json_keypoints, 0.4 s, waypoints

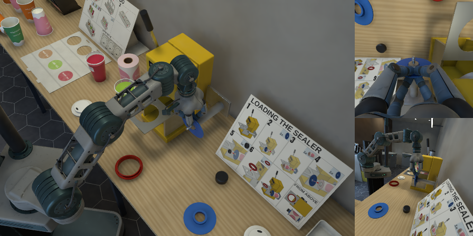R 583 313 221, 12 10 -99, -7 99 9, 3, tips 0 -11 156, 11 0 156, 0 11 157, -11 0 156. Base. Camera 624 -417 1150, -8 61 -79, 99 14 1
{"arm": {"points": [568.3, 301.1, 339.3, 584.0, 301.7, 219.7, 582.4, 324.9, 221.9], "thumb": [0.0, -10.9, 155.9], "index": [11.3, 0.0, 156.1], "middle": [0.0, 11.4, 157.0], "ring": [-11.5, 0.0, 156.4]}, "base": [0.0, 0.0, 0.000]}

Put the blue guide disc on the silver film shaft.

{"arm": {"points": [572.9, 307.3, 339.1, 588.7, 309.5, 219.8, 587.3, 329.4, 221.7], "thumb": [1.0, 15.1, 138.9], "index": [-23.7, 1.0, 129.1], "middle": [2.0, -28.6, 124.0], "ring": [28.5, 1.0, 123.4]}}
